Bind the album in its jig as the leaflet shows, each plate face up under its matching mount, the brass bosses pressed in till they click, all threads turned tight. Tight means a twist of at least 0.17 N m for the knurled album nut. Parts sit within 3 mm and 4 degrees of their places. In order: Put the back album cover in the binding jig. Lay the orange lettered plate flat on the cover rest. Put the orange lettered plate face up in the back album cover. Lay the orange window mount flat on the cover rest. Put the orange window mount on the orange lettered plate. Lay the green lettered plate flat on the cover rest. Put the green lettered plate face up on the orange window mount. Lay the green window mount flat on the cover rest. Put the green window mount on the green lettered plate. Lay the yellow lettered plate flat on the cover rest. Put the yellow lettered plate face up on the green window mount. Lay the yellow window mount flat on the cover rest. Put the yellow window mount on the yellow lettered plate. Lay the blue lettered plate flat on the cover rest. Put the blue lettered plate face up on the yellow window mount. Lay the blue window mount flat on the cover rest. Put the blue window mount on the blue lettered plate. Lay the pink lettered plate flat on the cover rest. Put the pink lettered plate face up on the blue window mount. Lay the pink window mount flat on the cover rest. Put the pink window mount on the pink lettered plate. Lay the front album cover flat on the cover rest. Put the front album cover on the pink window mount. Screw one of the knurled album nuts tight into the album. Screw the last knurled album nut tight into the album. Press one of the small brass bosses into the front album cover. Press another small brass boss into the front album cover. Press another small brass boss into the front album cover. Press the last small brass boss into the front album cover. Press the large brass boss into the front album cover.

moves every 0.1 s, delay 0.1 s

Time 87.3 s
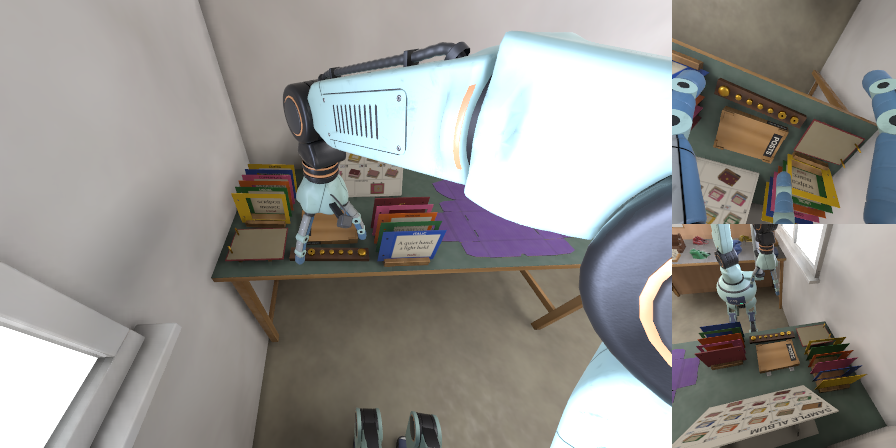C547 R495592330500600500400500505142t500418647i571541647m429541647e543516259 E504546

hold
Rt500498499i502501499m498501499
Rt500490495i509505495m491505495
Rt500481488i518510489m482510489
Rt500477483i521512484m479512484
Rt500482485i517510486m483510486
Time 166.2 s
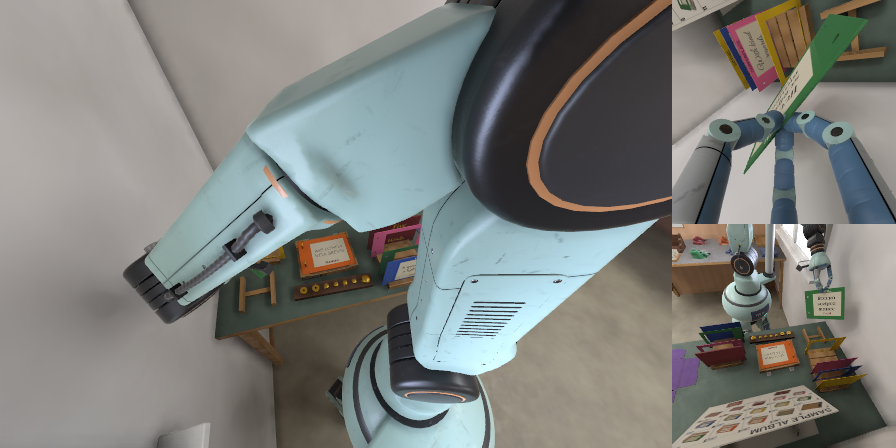C550 R440611315474571566448547429000t500491646i505504646m494504645e517509277 E457550

R494562503521474474500
R495562507520476474500
R495559507517480477500
R497555506514484480500
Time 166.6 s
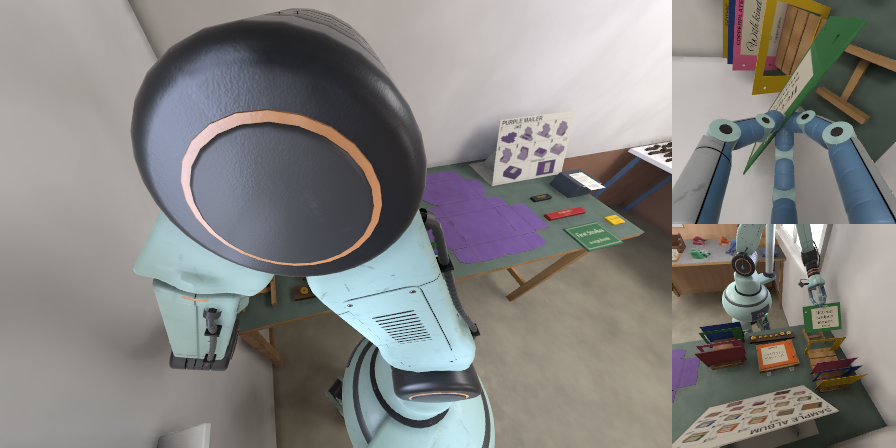C550 R437633316472560575494577436000t500491646i505504646m494504645e494518275 E457550

R499543504508491488500
R500530502503496495500
R501516502501499499500
hold
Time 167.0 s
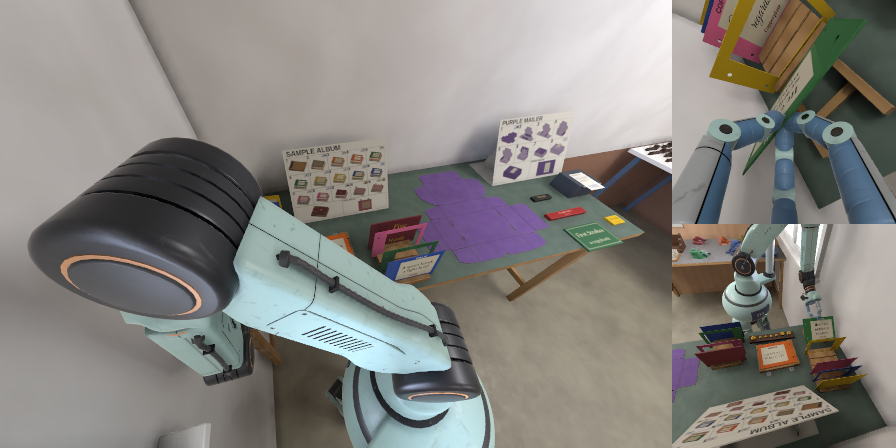C550 R436652318471555578520583449000t500491646i505504646m494504645e473534275 E457550

hold
R500500500
R500501499t500512494i487491491m512492492
R501506496t500510495i489492492m510494493
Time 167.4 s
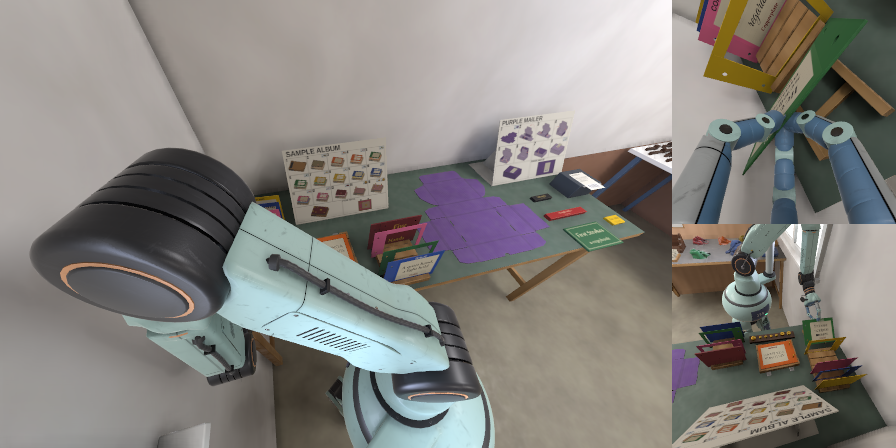C550 R436654318471555578520584449000t500491646i505504646m494504645e471535275 E457550

R502512492t500509496i490493494m509495495
R503515490501500501500t500508496i492494494m508495495
R503515490i492494495m507496496
R503516491500500500500t500507496i493495495
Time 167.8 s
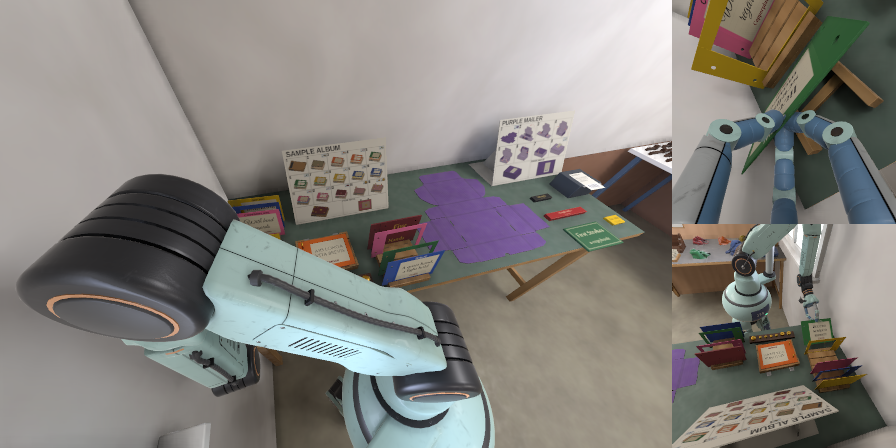C550 R437660314470554579519584450000t500491647i505504646m493504646e466540272 E457550

R503517492m506496496
R503518493t500506497i494495496
R502519494
R502519496m505496497
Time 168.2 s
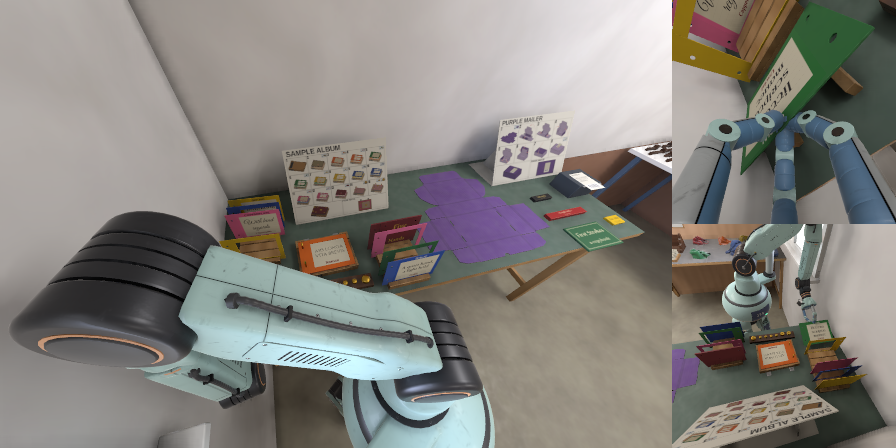C550 R439668311470554579519584449001t500491646i506505646m493505646e460548269 E457550

R501518497
R501517497
R501515498
R500509499
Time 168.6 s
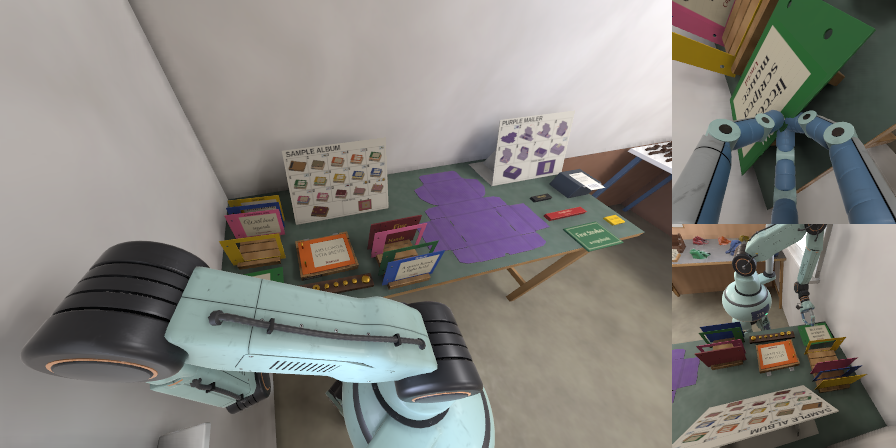C550 R439675310470554579519584450002t500491646i506506647m493506646e456555267 E457550

hold
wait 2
Rt500504498i495494496m504495497
Rt500498499i502498498m498499498
Rt500492500i509502500m492502500
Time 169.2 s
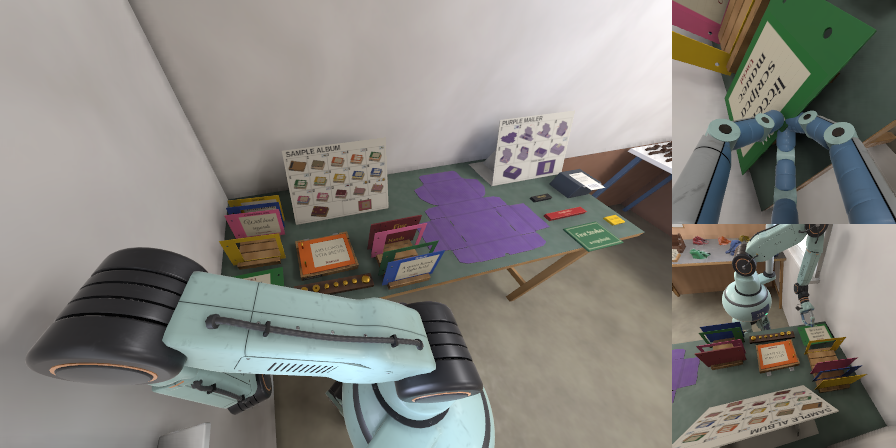C550 R439676310470554579519584450002t500491646i506506647m493506646e455556267 E457550

Rt500490500i511503500m490503500
Rt500491501i511504501m490504501
Rt500496501i506503501m495502501
Ri502501500
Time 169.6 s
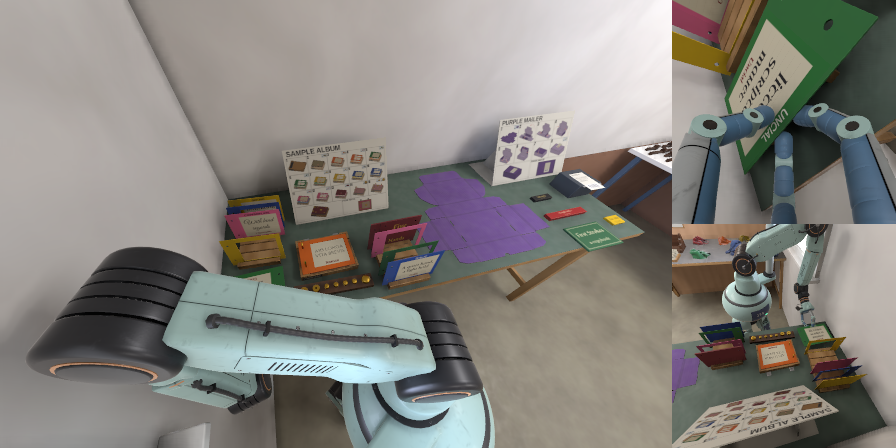C550 R439676310470554579519584449024t500480647i517510647m483510646e455556267 E457550

hold
R502501496m501500500
R504503490
R505499486
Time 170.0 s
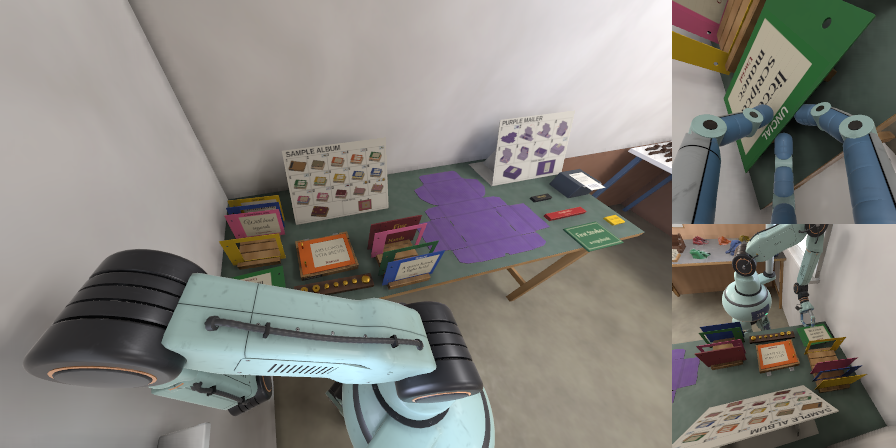C550 R440677307470554579519584449024t500480647i517510647m483510647e455556265 E457550

R505490485
R504483487
R503481492
R501485497
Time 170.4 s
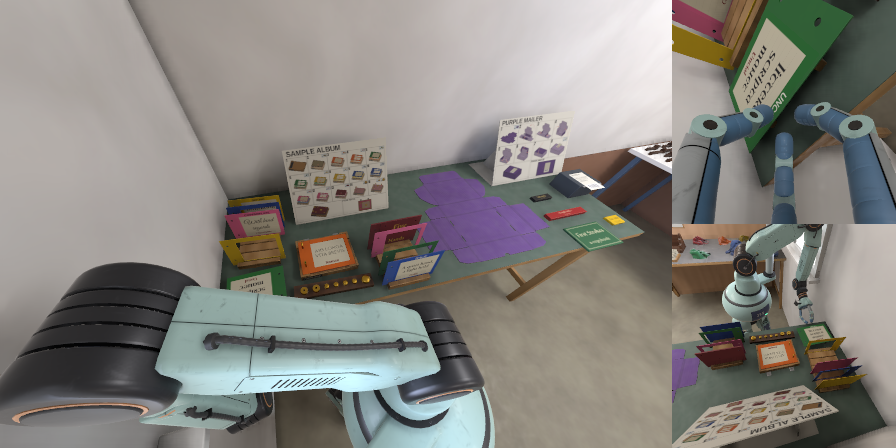C550 R442670302470554579519584449024t500480647i517510647m483510647e459550261 E457550

R500493499
hold
hold
R499497503495506507500t500495500i505503500m495503500
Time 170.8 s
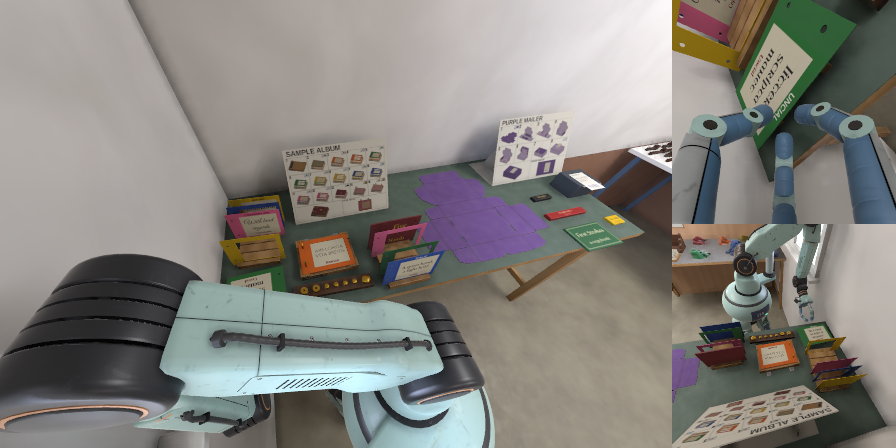C550 R442669302470554579519584449023t500480647i517510647m483510647e460548260 E457550

R499493506489512515500t500483500i515509500m485509500
R499490509483519522500t500472500i525514500m475514500
R499487511479525526500t500465499i531518500m469518500
R499486512477529528500t500463499i533519499m466519499
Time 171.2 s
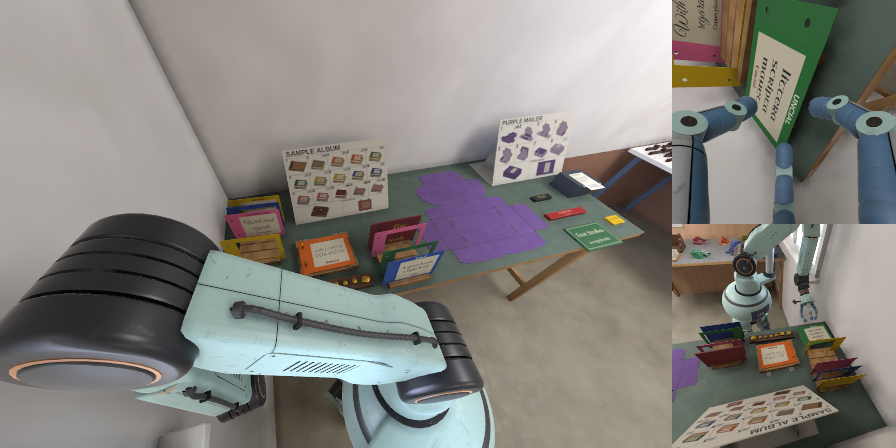C550 R441665305473564572478568431076t500453647i539523647m461523647e467539268 E457550

R499486512477531527500t500463498i533520498m466520498
R498486512478533526500t500466493i534520490m466520490
R498486512479534524500t500468485i530517485m470517485
R498487512479536522500
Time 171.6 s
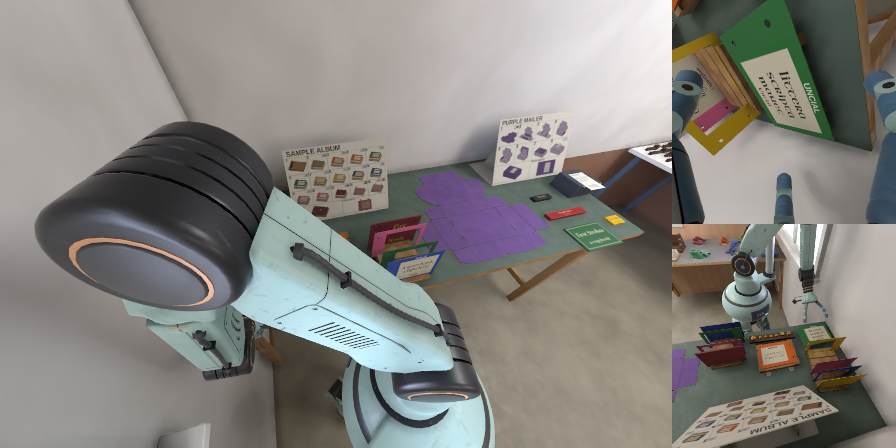C550 R441659310478577559424525440142t500407640i580546640m420547640e479528278 E457550

R498489512480537521500t500488491
R498492512481538520500t500497498
R499496512481538518500t500498498
R498500512481539516500t500500499
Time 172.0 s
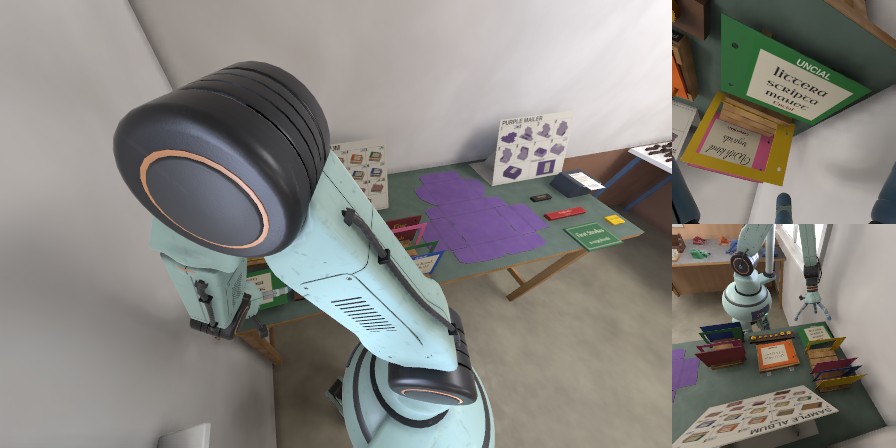C550 R440656315484588545401486492142t500396632i590551633m410552633e488523284 E457550

R499504512482541514500
R499508512483542512500
R499510512484542510500
R498511512484543508500
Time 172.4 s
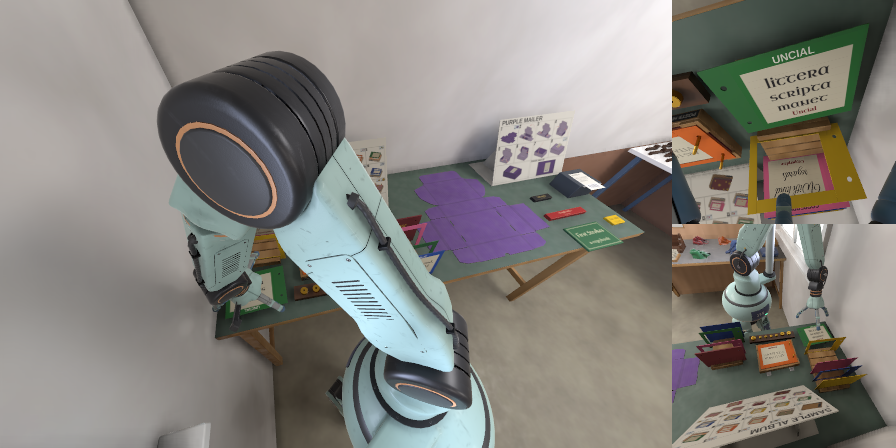C550 R440659320490595528423475558142t500396631i590551633m410552633e488524291 E457550

R498512512485544507500
R499513511486545505500
R499513511486544503500
R499514511487544501500
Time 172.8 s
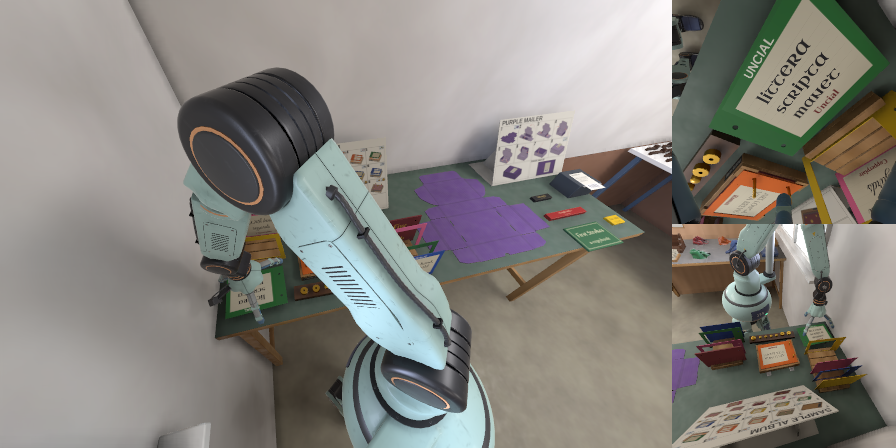C550 R439664324496599513471486595142t500396631i590551633m410552633e485528297 E457550

R499515510489541499500
R499520507493527499500
R500522503497512500500
R500515500499504500500
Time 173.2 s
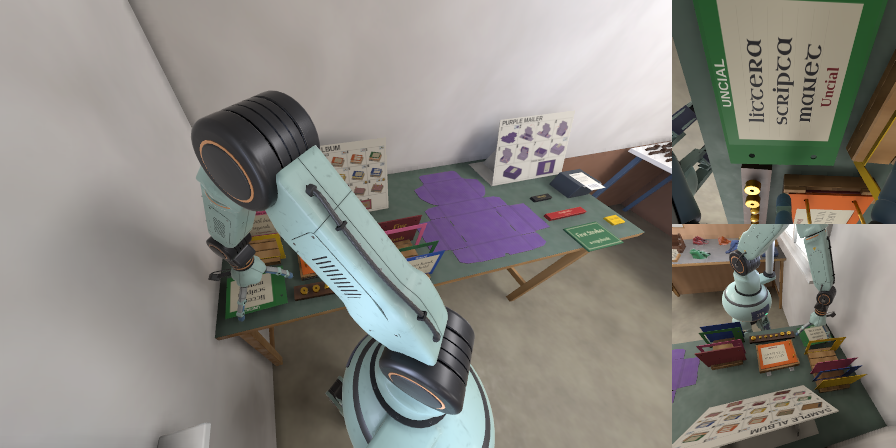C550 R439673327500600500522500597142t500396631i590551633m410552633e480537306 E457550

hold
hold
hold
R501505501t500508506i494497504m505497503
R502510501500499500500t500514510i489494508m510494507
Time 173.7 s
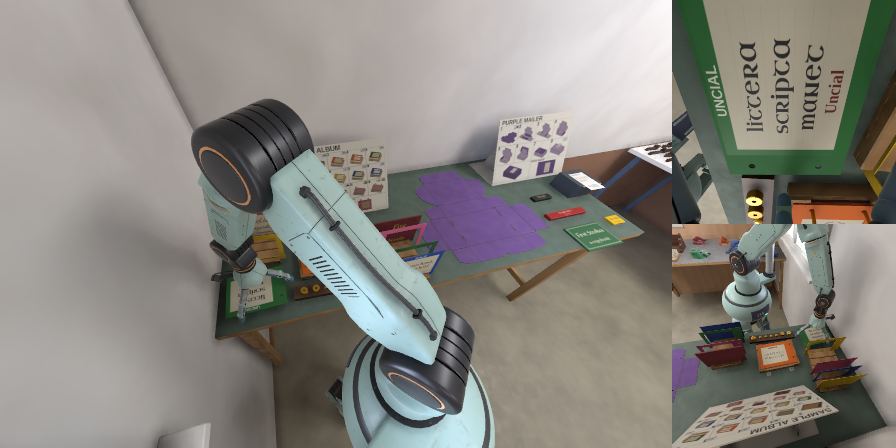C550 R438674327500600500523500597142t500396631i590551633m410552633e479538306 E457550

R501511501t500513510i489494509m510494508
R501508500t500511508i489494509m510495508
R500504500t500510506i490494507m510494508
Rt500501500i497498502m503498502
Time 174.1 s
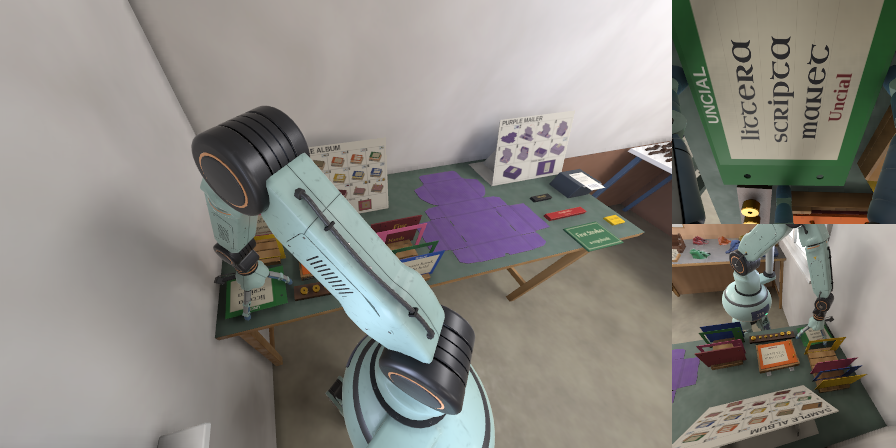C550 R439678328500600500522500598142t500410642i579546641m419546640e477540308 E457550

Rt500502500i495496502m504498501
Rm503499500
hold
hold
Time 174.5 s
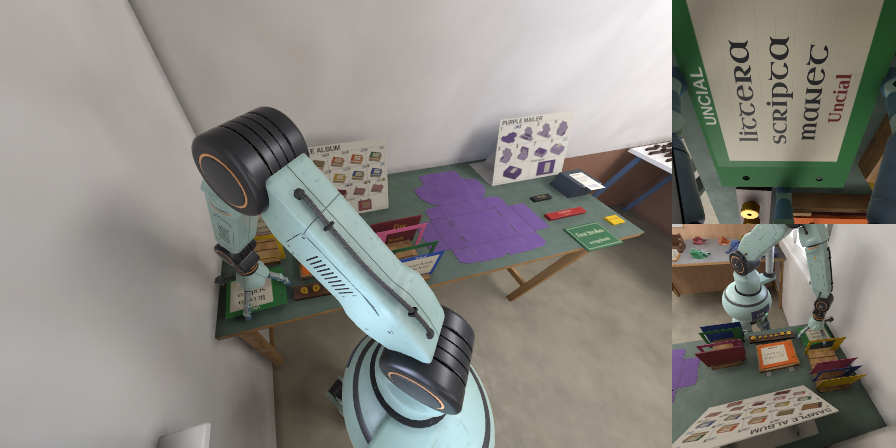C550 R439678328500600500522500598142t500411642i577545642m424544643e477541308 E457550

Rt500503501i497496502
hold
R500498500
R501489500500499500500
R502478499500495500500
R507471498500482500500
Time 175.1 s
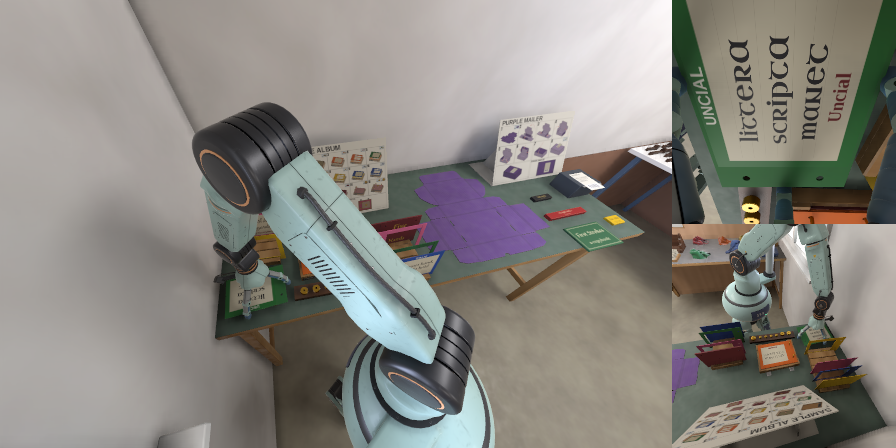C550 R439675328500600500521500598142t500411642i578545642m424544643e478539307 E457550

R514469496500467500500
R517470495500459500500
R519472494500456499500
R519474494499455499500
